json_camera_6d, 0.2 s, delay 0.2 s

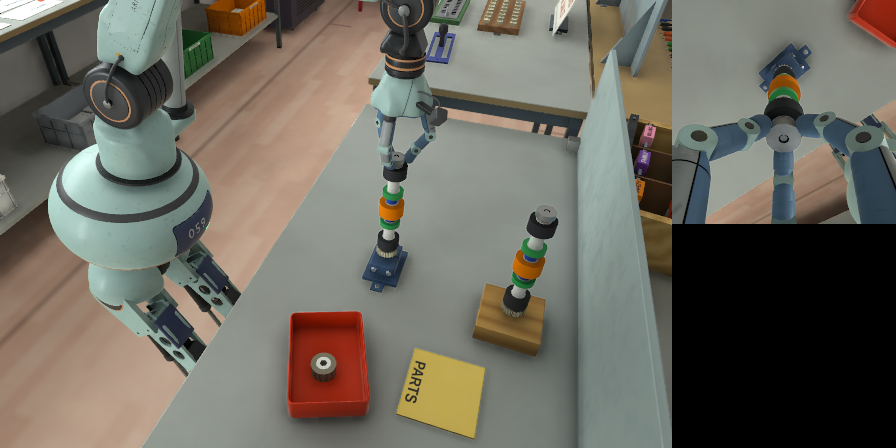R 102 -115 876, 0 76 65, -100 -1 0, 24, tips 0 -20 146, 17 10 146, -17 9 147. Base. Camera 745, 1 -76 -65
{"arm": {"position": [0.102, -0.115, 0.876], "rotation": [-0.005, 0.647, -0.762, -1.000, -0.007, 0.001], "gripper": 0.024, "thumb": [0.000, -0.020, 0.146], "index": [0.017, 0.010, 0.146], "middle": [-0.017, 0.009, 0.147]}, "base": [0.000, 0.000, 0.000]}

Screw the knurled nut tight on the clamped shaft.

{"arm": {"position": [0.102, -0.115, 0.876], "rotation": [-0.137, 0.641, -0.756, -0.990, -0.092, 0.102], "gripper": 0.032, "thumb": [0.000, -0.025, 0.146], "index": [0.020, 0.012, 0.146], "middle": [-0.022, 0.012, 0.147]}, "base": [0.000, 0.000, 0.000]}
